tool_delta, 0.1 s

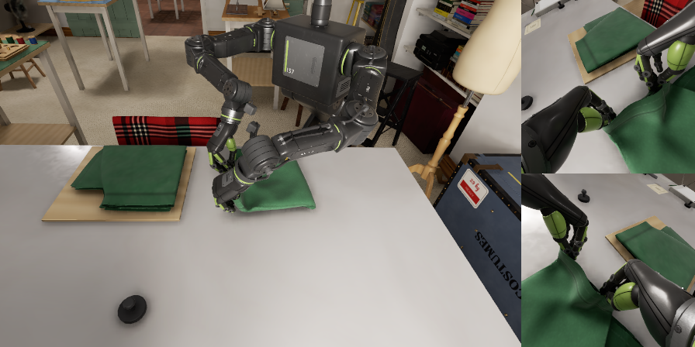R -73 562 669, 31 94 -15, -83 19 -52, 0, tips 9 45 122, 22 49 125, 4 62 124, -12 58 120, -27 52 109. L -50 565 549, 22 94 28, 98 -22 -2, 0, tips 11 -48 124, 22 -53 126, 4 -60 125, -12 -58 120, -27 -51 110. Base. Camera 618, 2 66 75, 100 -3 0

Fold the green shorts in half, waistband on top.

R498502503500500500500t511528484i496479489m500494497r500500500l500500500 L499498503500499501500t509465480i496524488m501509496r500500500l500500500 B500500500
